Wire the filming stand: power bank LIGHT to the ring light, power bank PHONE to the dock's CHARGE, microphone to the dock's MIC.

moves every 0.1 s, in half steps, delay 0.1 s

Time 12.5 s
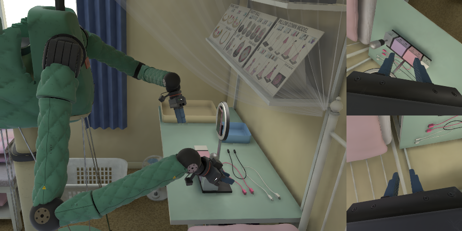C524 R565678502577557528472490596026e406690463 L516677611532590471473537589040e448643741

R591566572510540542497 L472610470544524469493
R587564571510540542500 L474606469543522471500e527536444
R584564572510540542500 L476604470541522470497e525534441
R586564574512540542500 L478586475535518474500e522528449
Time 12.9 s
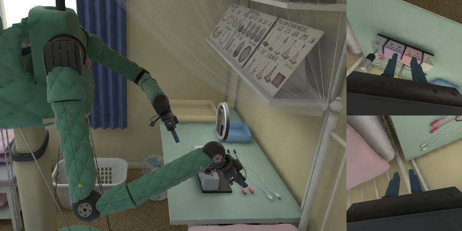C524 R584693517563576514504478598023e433697486 L511700604548587492495511599030e453650730

R583560571511538540500 L483558484525512483500e516520463
R584558573511540540500 L491530492513506490500
R582558573512540538500
R579554574513542534500
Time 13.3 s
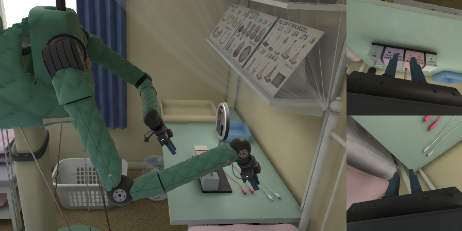C524 R602706532542591507537476590023e459694510 L509708602555583499501500600030e455653726

R576552570516544529500 L497496501500500500500
R573546567516548522500
R574544565516550518500 L496496498
R573542562516552513500
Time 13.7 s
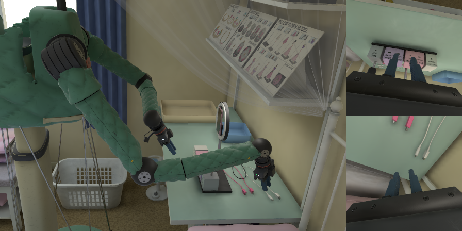C524 R618717546527596506568477569023e478684531 L509708602555583499501500600030e455653725

R570542561518554510500
R567542557517552507500
R562542549513544506500
R546536529507526503500
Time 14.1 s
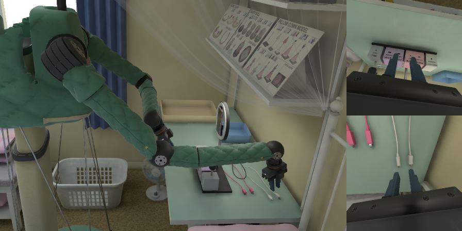C524 R632726557522597508589477539023e493671544 L509708602555583499501500600030e455653725

R526528509504510500500
R508516497
hold
hold
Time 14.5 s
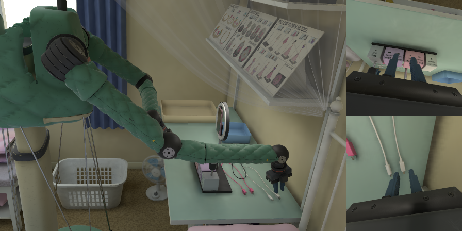C524 R636731559522597509591476534023e497666546 L509708602555583499501500600030e455653725

hold
hold
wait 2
R496494498 L496496498
hold
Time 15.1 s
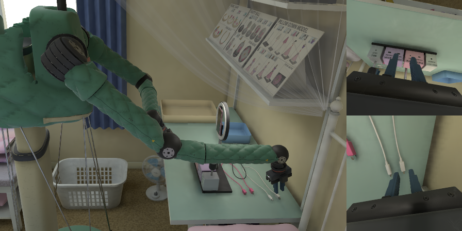C524 R636731559522597509591476534023e497666545 L509708602555583499501500600030e455653725

R496494498
L497496501
hold
R498502499500502500500
R502520494498506499500
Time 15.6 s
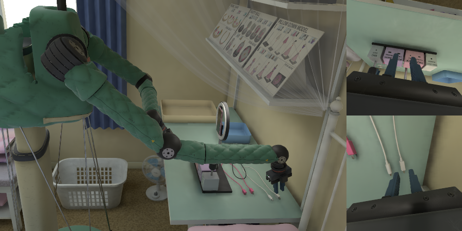C524 R636730558522597509591476534023e497666545 L509708602555583499501500600030e455653725

R507536490498508499500
R508538492
R503530497
R497520501
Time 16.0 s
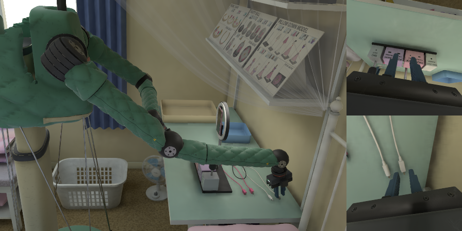C524 R638738557523597507592476531023e500663545 L509708602555583499501500600030e455653725

R497506501
hold
hold
R496496498
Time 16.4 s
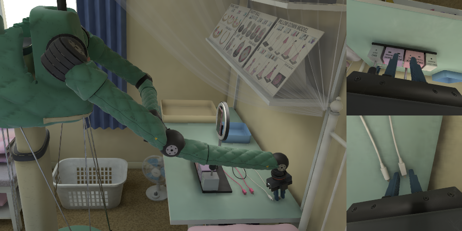C524 R638740557523597507592476531023e500663545 L509708602555583499501500600030e455653725

R496496498500502500477
hold
hold
hold
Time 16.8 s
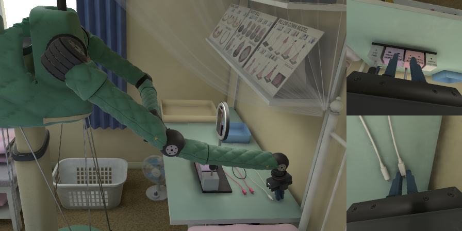C524 R638740557523597507592476530011e500663545 L509708602555583499501500600030e455653725

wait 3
Re525472483
Re526470470
Re527468468
Re527466473 L498498499
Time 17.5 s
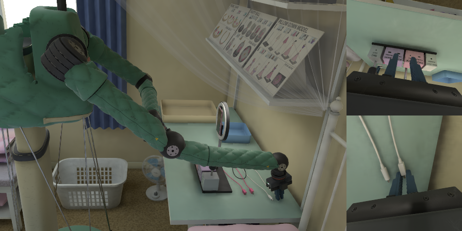C524 R638740557523597507592476530011e501663540 L509707602555583499501500600030e455653725

Re527466477
Re528464480
R496494498e529464484
R496480498503498499500e522474485
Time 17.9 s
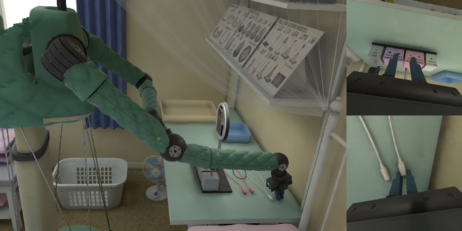C524 R638740557523597507592476530011e502661533 L509708602555583499501500600030e455653725

R496462500503496497500e509488489
R479448493508492492500e481520474
R456440485509486489500e452550455
R425448472513484486500e422572433
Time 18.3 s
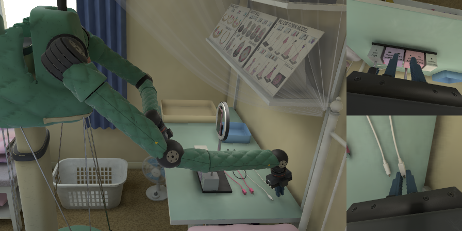C524 R634731555527596512589470534011e494669523 L509708602555583499501500600030e455653725

R403456462515482487500
R387464455517480486500
R384464456517478486500
R381470462515478485500
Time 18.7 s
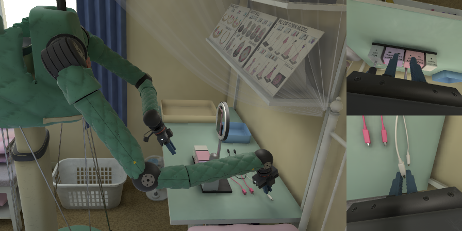C524 R613723547534590526580457542011e471686506 L509708602555583499501500600030e455653725

R375474466516478483500
R371480477518478484500
R370484483517480486500e382534440
R367490490515480485500
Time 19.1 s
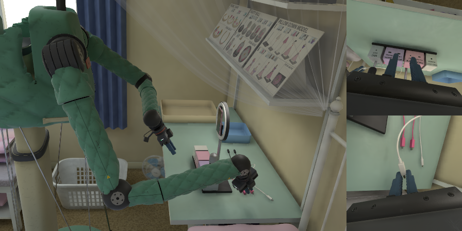C524 R591719542539583540569445547011e451693494 L509708602555583499501500600030e455653725

R366494492516478483500
R365496494518478484500
R367496495517478486500
R369496504515478485500
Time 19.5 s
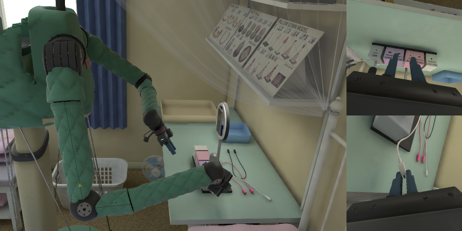C524 R561718540541572556554432549011e417699480 L509708602555583499501500600030e455653725

R376494518516480483500
R385494539516480483500 L496498494494504499500
R393492560516478483500 L492496483487510501500
R404490585515478485500 L487496470475520502500
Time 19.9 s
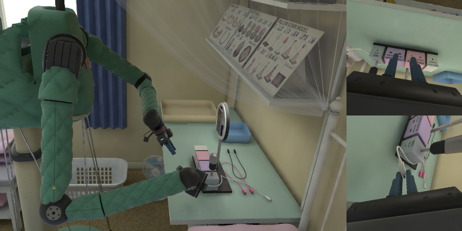C524 R537717547539561569538421548011e394699477 L508707600555583494504504600030e454653726

R412488601517478486500e443512536 L483496458465526505500
R416488614518478484500 L482498451459530504500
R420488614516480483500 L481496448459530504500e477494527
R430490596513482486500 L482498455463526504500e485492524
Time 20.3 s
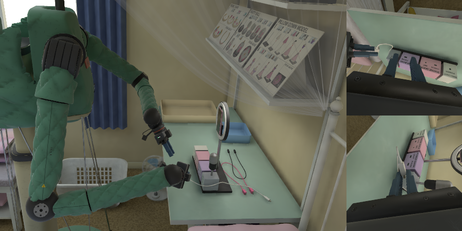C524 R520715569535548580521412543011e382701484 L505707591548579463522529593030e449653732

R447490573511486490500 L485496463471522502500
R467494545507492494500 L490498478482514501500
R486496518503496497500 L495496491
R497496503
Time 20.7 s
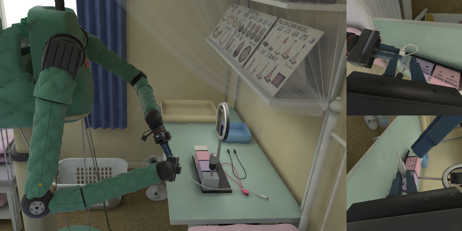C524 R513714579531542585514409540011e378702488 L504707586543574448531542585030e447653734

hold
L498498499
hold
R497498501
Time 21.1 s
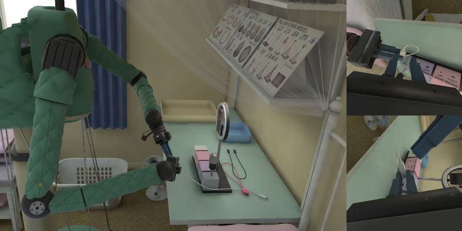C524 R513714579531542585514409540011e378702487 L504707585543574448531542585030e447653734

hold
R498498504
hold
hold
hold
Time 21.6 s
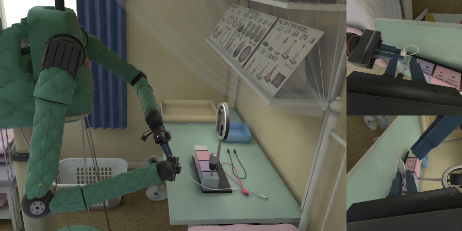C524 R513714579531542585514409540011e378702488 L504707585543574448531542585030e447653734

L502514490
L508532477501500498500
R498498499 L512538472
L512532477501500498500
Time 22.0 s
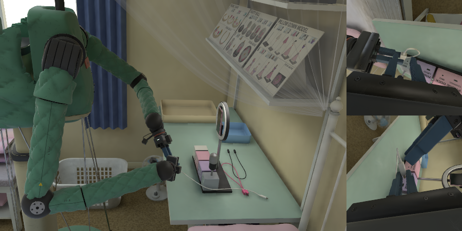C524 R513714579531542585514409540011e378702488 L505712582543574448531541586030e448656730

L508520486
L503510493
L501500498
hold
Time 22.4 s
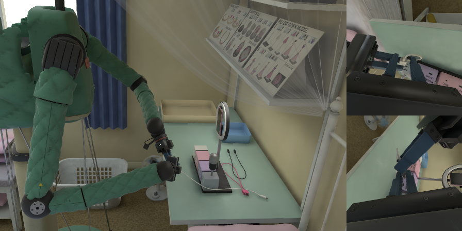C524 R513714579531542585514409540011e378702488 L507716580544574449531541586030e448658727

hold
L497496501500500500470
hold
hold
hold
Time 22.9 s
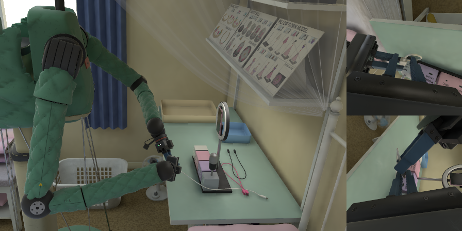C524 R513714579531542585514409540011e378702488 L507715580544574449531541586016e448658727

hold
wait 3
R497496501500500500512
hold
hold
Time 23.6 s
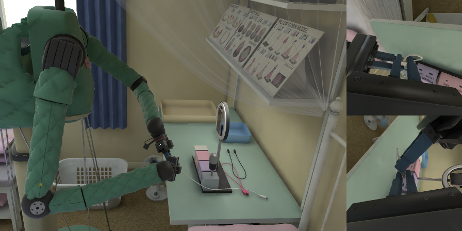C524 R513714579531542585514409540014e378702488 L507715580543574449531541586015e448658728

hold
L498498499
hold
R498494490498500499500
R500490476496500500500
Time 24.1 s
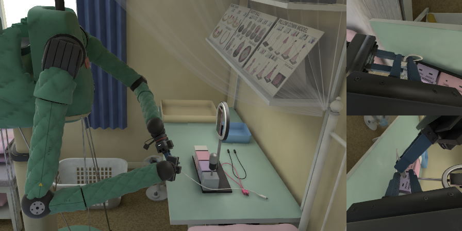C524 R513714579531542585514409540023e378702487 L507716580544574449531541586015e448658727

R513488455487500499503
R539488436478502499500
R571492422471502501504e580490456 L506500507503496499500
R597500418467502501500 L518508519512488498500e510498491
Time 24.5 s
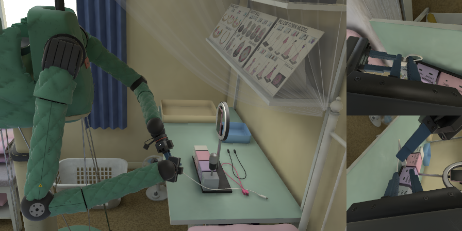C524 R518712569532551580514414549030e386699479 L507716580544574449531541586015e448658727

R608506427465502500503 L536518533520480498500e517502481
R615506436463504499500 L555524550532470496500e520508469
R617504451463504499500 L564530558537464496500e525512458
R624502466463502499500 L564530558537460494500e530510450
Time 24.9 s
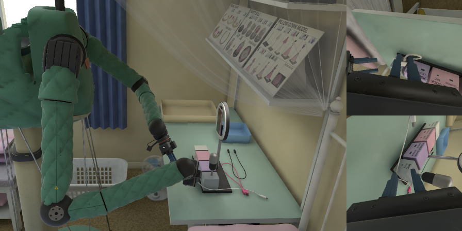C524 R541714555533569565516428568032e410696473 L516720587551580469517526595015e452660722

R628502481463502499500 L560536552535464495500
R631500494463502499500 L555540539528472497500
R633500501461504498500 L545538526520480498500
R631500505463504499500 L531530514512488497500
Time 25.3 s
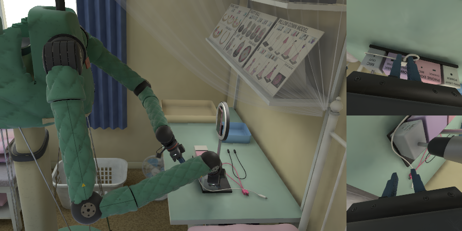C524 R568716551534583545516448584032e439692477 L528729596557582499496504600015e456662713

R629500508463504499500 L517516505505494498500
R630498511463502499500 L506506502
R625498517463502499500 L499498502
R624498526463502499500
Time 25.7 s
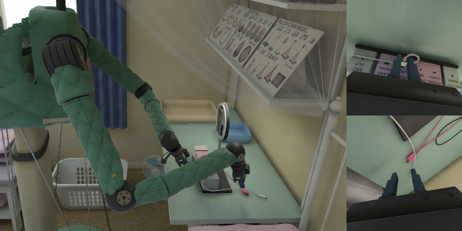C524 R596717552534591522518471594032e466683489 L532732597557582504492500600015e456664711

R608500532468502499500
R589498530472502499500
R551498522483502499500
R520496513
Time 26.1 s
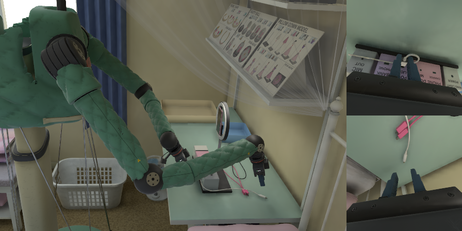C524 R617717557534594501520491598032e484675503 L532732597557582504492501600015e457664711

R500498504
hold
hold
hold
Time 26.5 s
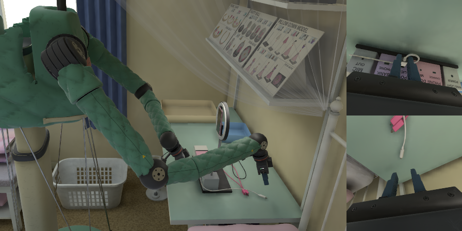C524 R618717558535594500520492598032e484674504 L532732597557582504492500600015e456664711

hold
R497498503
hold
R497496503
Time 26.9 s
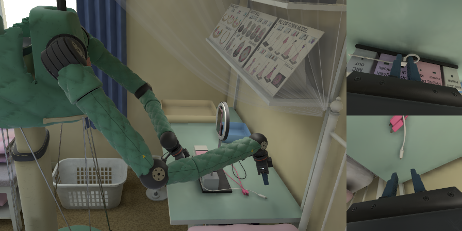C524 R618717558535594500520492598032e484675504 L532732597557582504492501600015e456664711

hold
hold
L504498502502500501500e511494494
L507500503e512492492
L507506503e508496491
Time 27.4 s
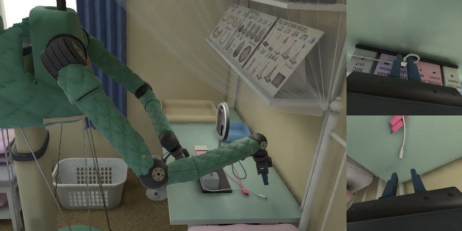C524 R618717558535594500520492598032e484675504 L533732597557582505492500600015e458663710

L504512502e501504492
L500516500e500508491
L497516501e500506491
hold
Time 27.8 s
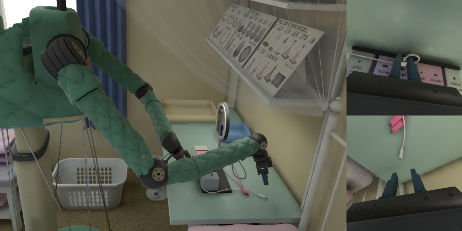C524 R618717559535594500520492598032e484675504 L534735597557582505492500600015e457664709

L496500500
L496488500
L496480500
L497476501
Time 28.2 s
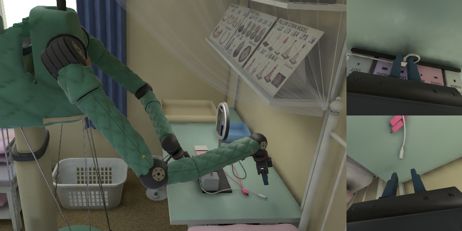C524 R618717558535594500520492598032e484674504 L533735597557582505492500600015e457663710

L497478501
L497484501
L497492501
hold
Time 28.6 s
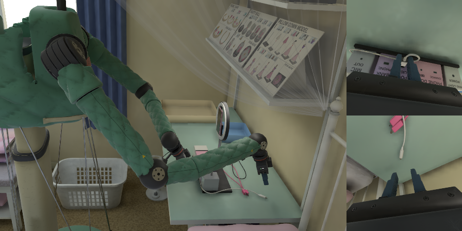C524 R618717558535594500520492598032e484674504 L533732597557582505492500600015e457663710

hold
L499498502
L504498502
L507496503
L510496502
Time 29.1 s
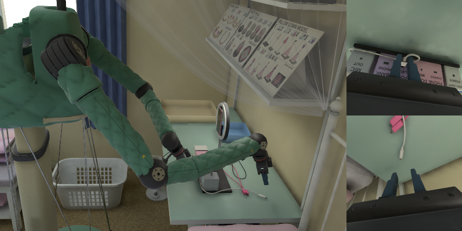C524 R618717558535594500520492598032e484674504 L534732597557582505492500600015e458663710

L510496502
L508498501
L510498502e511494494
L514498502e514492493
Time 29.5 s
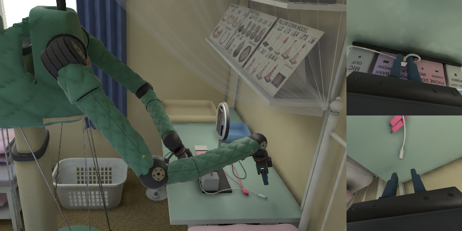C524 R618717559535594500520492598032e484675504 L535732598557582505491500600015e458662710

L516498503498500499500
L519498502
L514498502
L497498501500500500500
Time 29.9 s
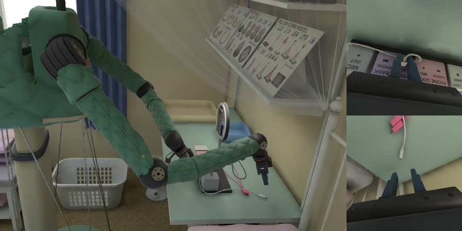C524 R618717559535594500520492598032e484675504 L537732598556583505491500600015e459662709

hold
hold
hold
L500498500
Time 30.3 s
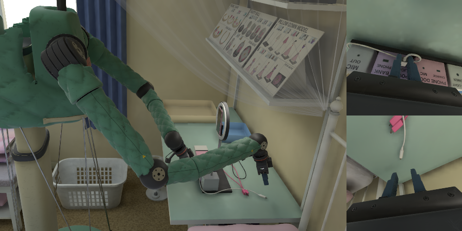C524 R618717558535594500520492598032e484675504 L537732598556583505491500600015e459662710

hold
L497496501
hold
hold
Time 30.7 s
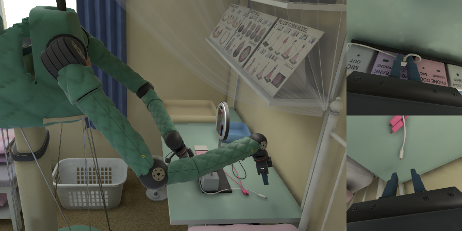C524 R618717558535594500520492598032e484675504 L537732598556583505491500600015e459662710

hold
hold
L497496501500500500510
hold
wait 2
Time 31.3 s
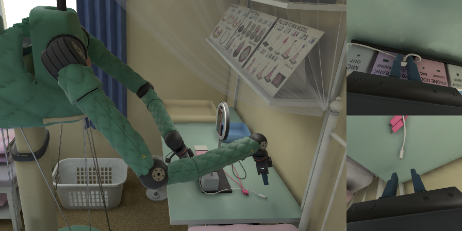C524 R618717558535594500520492598032e484675504 L537732598556583505491500600025e459662710

hold
hold
R497500501499500497500 L496492500
R495506502498500490500 L487482499501500498500
R492516503496500483500 L475466502
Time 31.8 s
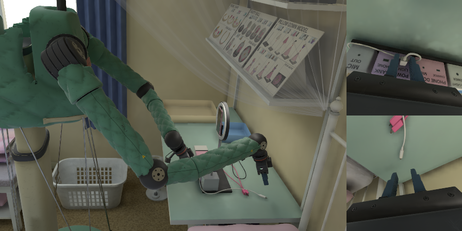C524 R618718558537593500520493598032e483675503 L536731598556583505491500600025e459662710

R492526503495500481500 L460454511500500500500
R495530502496500483500 L447448532499500502500e487482545
R497526501498500490500 L436458562e472476569
R499516502498500495500 L431466583499500502503e457474584
